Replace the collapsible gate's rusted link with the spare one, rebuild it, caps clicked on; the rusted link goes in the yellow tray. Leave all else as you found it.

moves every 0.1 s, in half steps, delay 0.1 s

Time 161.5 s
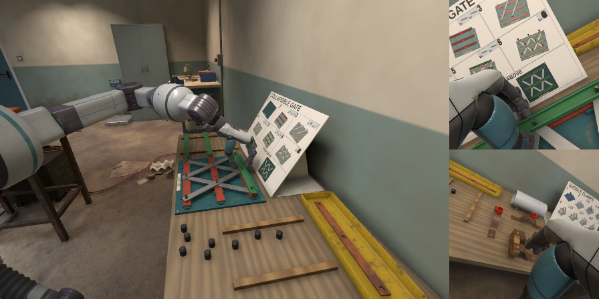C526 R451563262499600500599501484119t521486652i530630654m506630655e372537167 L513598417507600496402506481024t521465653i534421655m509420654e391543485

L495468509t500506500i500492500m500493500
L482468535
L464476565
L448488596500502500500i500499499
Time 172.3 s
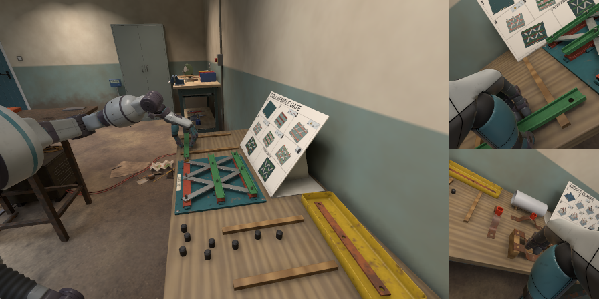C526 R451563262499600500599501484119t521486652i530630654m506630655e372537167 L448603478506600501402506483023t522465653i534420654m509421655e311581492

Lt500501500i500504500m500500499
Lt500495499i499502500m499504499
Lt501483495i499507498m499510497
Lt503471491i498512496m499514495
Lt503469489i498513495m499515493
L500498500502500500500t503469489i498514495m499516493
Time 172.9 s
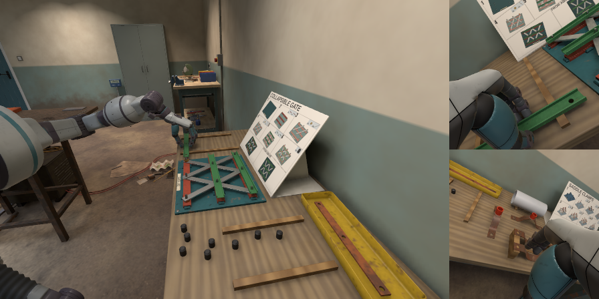C526 R451563262499600500599501484119t521486652i530630654m506630655e372537167 L448603478506600501402506483019t522462653i534423654m509423655e311581492

L500498498504500501500
L500496498506500501500
L500494498506500501500
L500488500
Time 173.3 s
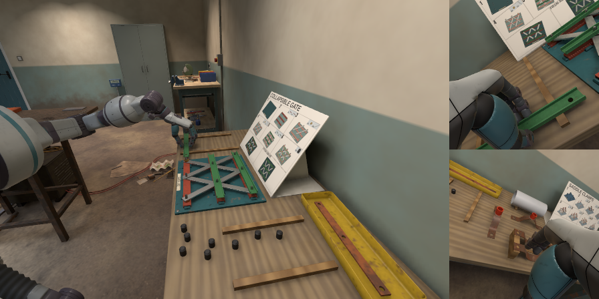C526 R451563262499600500599501484119t521486652i530630654m506630655e372537167 L448602478505600505402506483019t522462653i533423654m509423655e311580492

L500482500
L500470498
L503456492
L509450459
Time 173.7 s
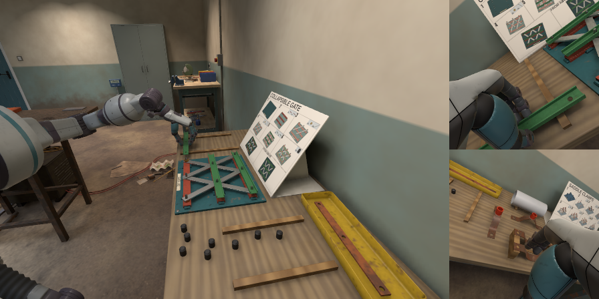C526 R451563262499600500599501484119t521486652i530630654m506630655e372537167 L448598477505600505402506483019t522462653i534423654m509423655e313580493

L514456422e544474512
L518472391e554464515
L522490376e565462516
L524500372e575462514
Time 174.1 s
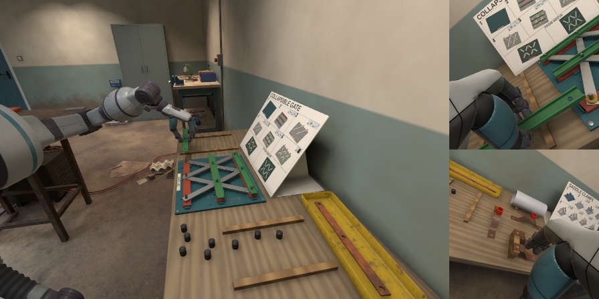C526 R451564262499600500599501484119t521486652i530630654m506630655e372537167 L451590459505600505402506483019t522462653i534423654m509423655e325573496

L524498374
L522500374
L522498372
L522498372
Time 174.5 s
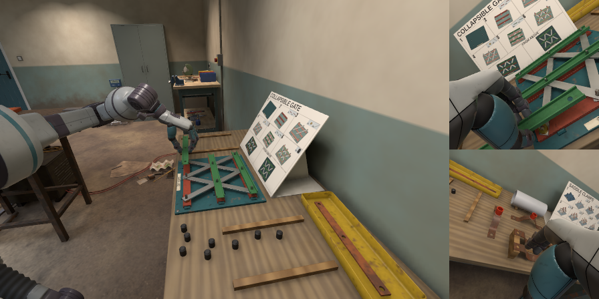C526 R451563262499600500599501484119t521486652i530630654m506630655e372537167 L457590431505600506402506483019t522462653i534423654m509423655e346563497

L522498374
L523498380
L518498393
L514500422e587460474
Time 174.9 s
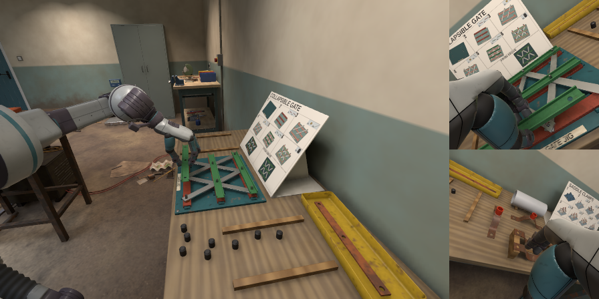C526 R451563262499600500599501484119t521486652i530630654m506630655e372537167 L462590402505600506402506483019t522462653i534423654m509423655e372548493

L508502451
L503504477
hold
hold
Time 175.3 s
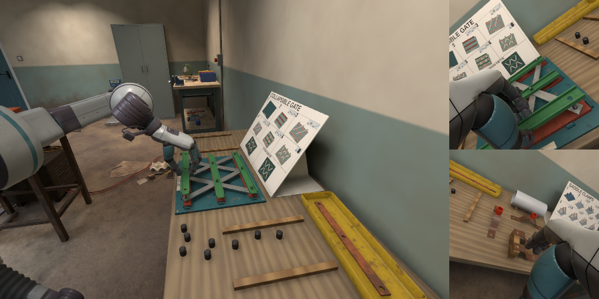C526 R451563262499600500599501484119t521486652i530630654m506630655e372537167 L463591395505600506402506483019t522462653i534423654m509423655e380545490

hold
L500504500
L500510500502500500500
L500512500
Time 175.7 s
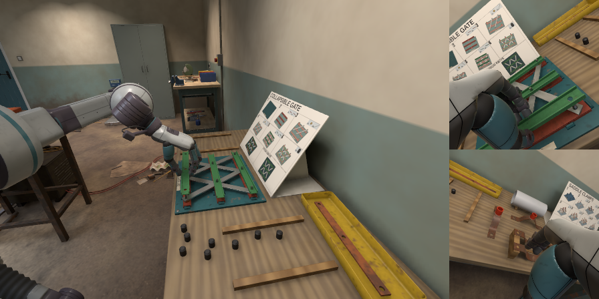C526 R451563262499600500599501484119t521486652i530630654m506630655e372537167 L463592395505600506402506483019t522462653i534423654m509423655e379546490

L500508500502500500500
L498506500
L498508500
L500510500
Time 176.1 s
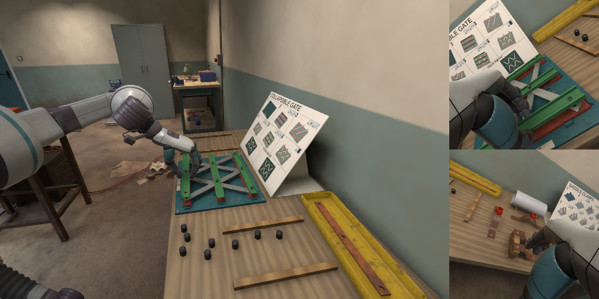C526 R451563262499600500599501484119t521486652i530630654m506630655e372537167 L463594395505600507402506483019t522462653i534423654m509423655e380546490

L500510500
L500510500
L500510500
L500508500
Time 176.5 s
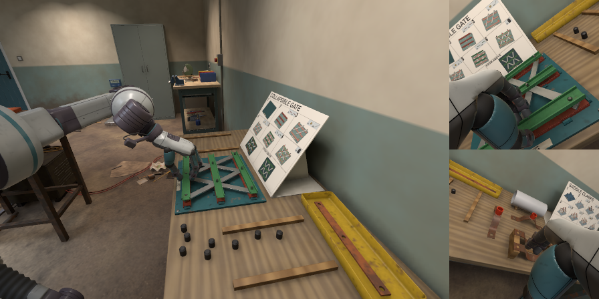C526 R451563262499600500599501484119t521486652i530630654m506630655e372537167 L463596395505600507402506483019t522462653i534423654m509423655e380547490

L500506500
hold
hold
hold
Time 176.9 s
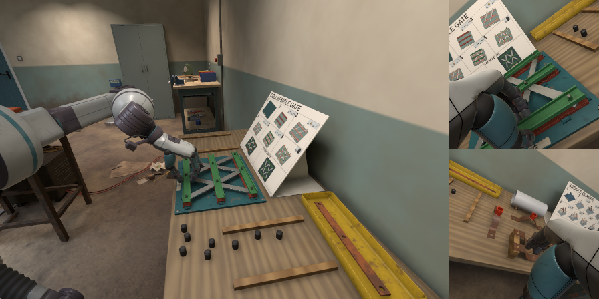C526 R451563262499600500599501484119t521486652i530630654m506630655e372537167 L463598395505600507402506483019t522462653i534423654m509423655e380547490

L500500500t501484496i499507498m499508497
L500502500t500499500i500501500m500501500
Lt500501500i500499500m500499500
hold
Lt500500499i500499500m500499500
L498498500t500500499i500499500
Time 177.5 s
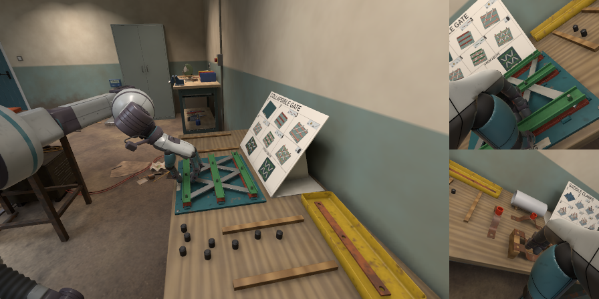C526 R451563262499600500599501484119t521486652i530630654m506630655e372537167 L463598396505600507402506483023t521465653i534421654m509421655e380547490

L498484500t500504500i500495500m500495500
L500470500t500507500i500491500m500491499
L500466498t500506500i500493500m500493499
L500468500t500503500i500497500m500497499
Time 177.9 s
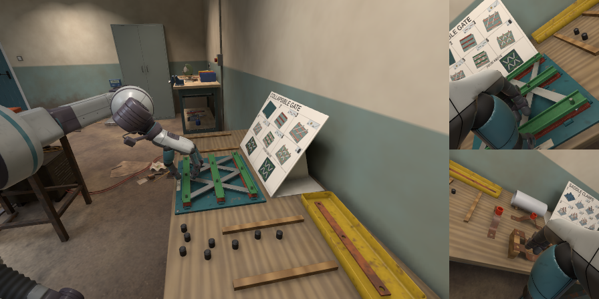C526 R451563262499600500599501484119t521486652i530630654m506630655e372537167 L463593395505600507402506483037t521470653i534413655m509413654e380546490

L500480500
Li500501500m500501500
Lt500499500
hold
hold
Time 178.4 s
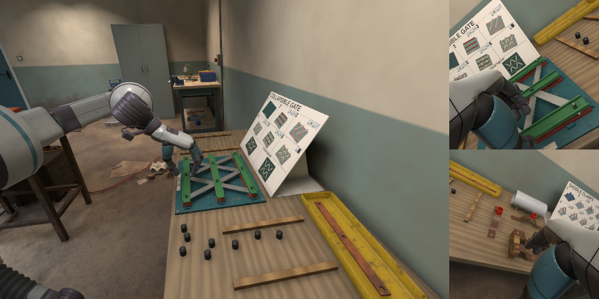C526 R451563262499600500599501484119t521486652i530630654m506630655e372537167 L463590395505600507402506483036t521470653i534414654m509414654e380545490

Lt500504502i499494502m500505498
Lt500518503i496480503m498520484
Lt500532501i492468501m498528464
Lt501535498i491470498m500524451
Lt500527496i493477495m501511458
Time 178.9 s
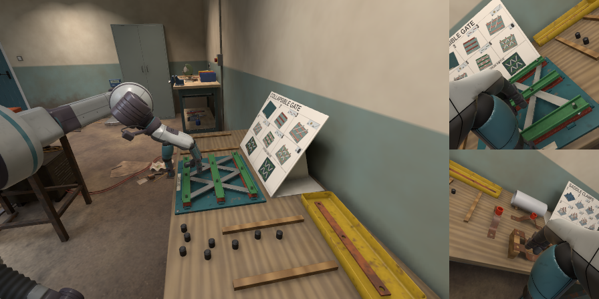C526 R451563262499600500599501484119t521486652i530630654m506630655e372537167 L463590395505600507402506483067t521500655i526382657m507443618e380545490

Li495488496m501503480
Lm501502492
Lm500500496
Lt500499500i499508502
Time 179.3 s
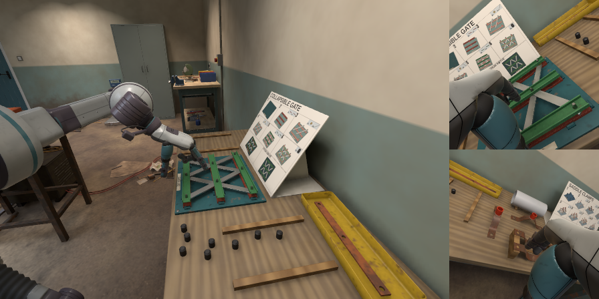C526 R451563262499600500599501484119t521486652i530630654m506630655e372537167 L463590395505600507402506483085t521514652i522371653m509446595e380545490

L500494500t500496501i500511502
L502488498t500492501i500513501
L502490488t500490501i500511500
L503496475t500489501i500510500
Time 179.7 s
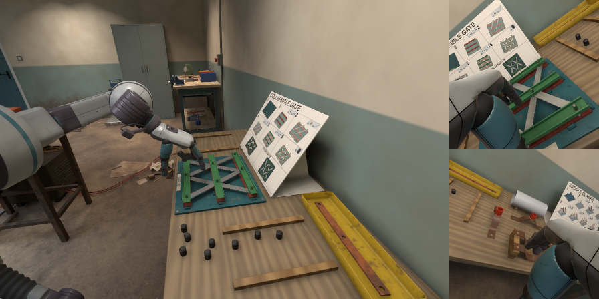C526 R451563262500600500599500484119t521486652i530630654m506630655e372537167 L463589394505600507402506483070t521506653i521386654m508445593e381544489

L503500463t500490500i500510500
L506500455498500500500t500490500i500511500
L507500447t500489500i500511500e553478473
L508500440498500500500t500489500i500511500e560478468
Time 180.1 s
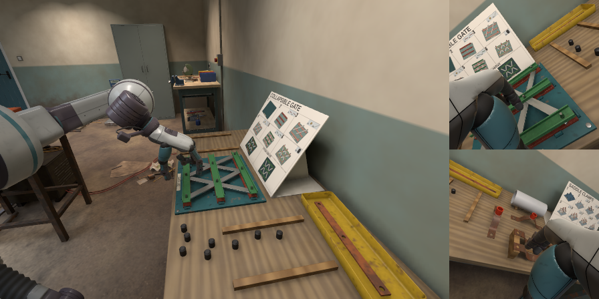C526 R451563262499600500599501484119t521486652i530630654m506630655e372537167 L465588383505600506402506483048t521491653i521401655m508445593e391539484

L508500436498500498500t500490500i501511500e562476464
L508500434498500498500t500490500i501511500
L508500434498502500500t500490500i501511500
L508500434498502500500t500490500i500505500
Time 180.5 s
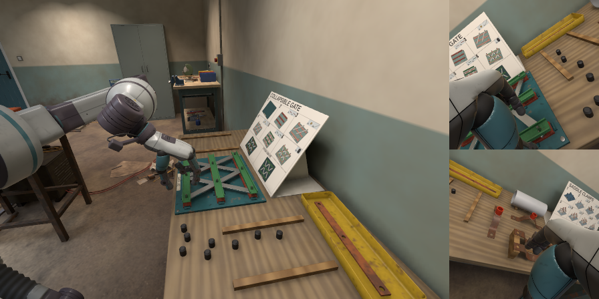C526 R451563262499600500599501484119t521486652i530630654m506630655e372537167 L466588371506600504402506483031t521480653i523412655m508445593e404533475

L508500434496500499500t500490500i500505500
L508502434t500490500i500504500e558484448
L508504436t500499499e556488450
L508510438496502499500t501490497i502514497m500500497
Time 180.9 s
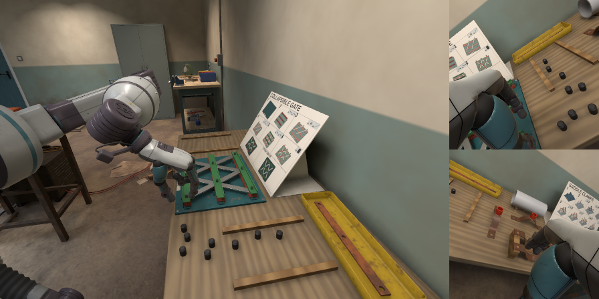C526 R451563262499600500599501484119t521486652i530630654m506630655e372537167 L468589356506600503402507483018t521470653i523418655m508445593e417529464

L507516447t500498500i500501500m501500500
L504524457498500500500t500498501m500500501
L504526469t499503501i499494501
L504528481t500499500i500497500
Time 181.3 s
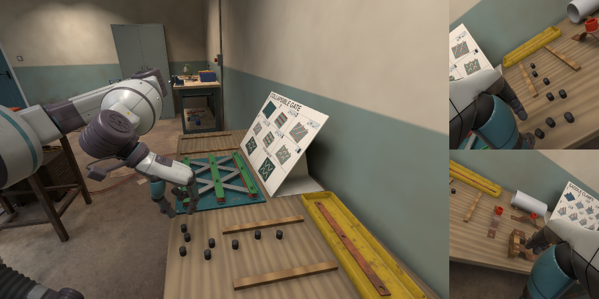C526 R451563262499600500599501484119t521486652i530630654m506630655e372537167 L469593347506600501402507483015t522467653i523420655m508445593e425527456

L501522494
L500516498
hold
hold
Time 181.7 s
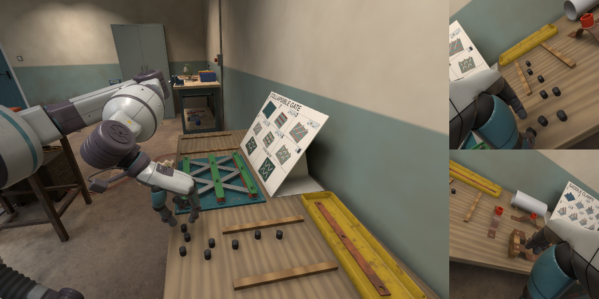C526 R451563262499600500599500484119t521486652i530630654m506630655e372537167 L470597346507600501402507483014t522466653i523418654m508445593e426529454

hold
L497518504t500497500i500501500e501518504
L495534507t500496500i500503500
L497528504t500496500
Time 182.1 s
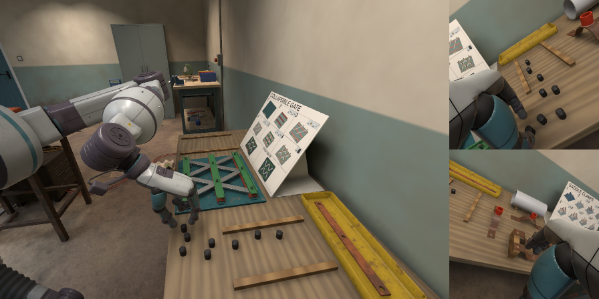C526 R451563262499600500599500484119t521486652i530630654m506630655e372537167 L469601346506600501402507483011t522464653i523419654m508445593e427531455

L500510500t500496500i500503500
Li500503500
L500500500t499497500
Lt499497500i500503500
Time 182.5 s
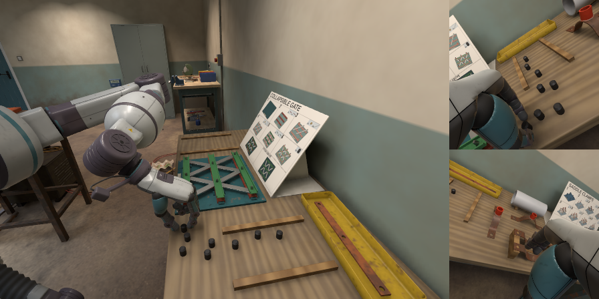C526 R451563262500600500599500484119t521486652i530630654m506630655e372537167 L469602346507600501402507483006t522460653i524423654m508445593e427532455

Lt499497500i500503500
Lt500496500i500503500
Lt501500500i500499500
Lt501496499i501503499m500500498
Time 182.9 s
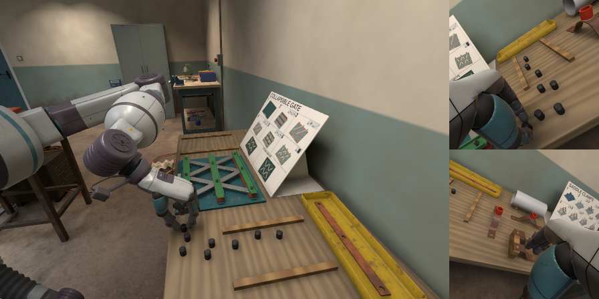C526 R451563262499600500599501484119t521486652i530630654m506630655e372537167 L469602346507600501402507483003t521458653i524424655m508445593e427532455

L500498500t501493498i501507498m500501496
L500486500t500491497i501509497
L499470504m500500496
L497450523t501491497i501509497m500500496
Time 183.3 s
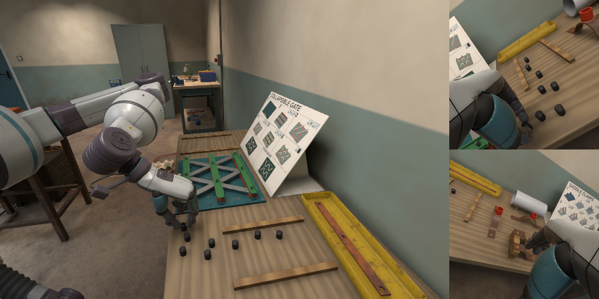C526 R451563262499600500599501484119t521486652i530630654m506630655e372537167 L469599347507600501402507483000t521457653i524426654m508446589e426530456

L494440545m500500496
L488452580m500500496e427508572
L484474609t502491498i502510498m500500496e401532594
L482492623500500500500m500500496e384544598
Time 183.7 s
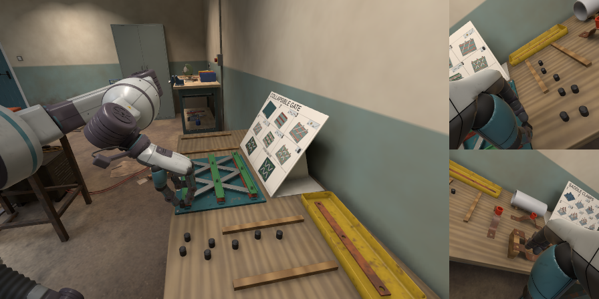C526 R451563262500600500599500484119t521486652i530630654m506630655e372537167 L467589363507600501402507483000t521456652i524426654m508446584e410531471

L482500623m500500496e375552593
L482500621t501490497i501510497m500500497e371558579
L484500621m500499497e368566572
L484500621
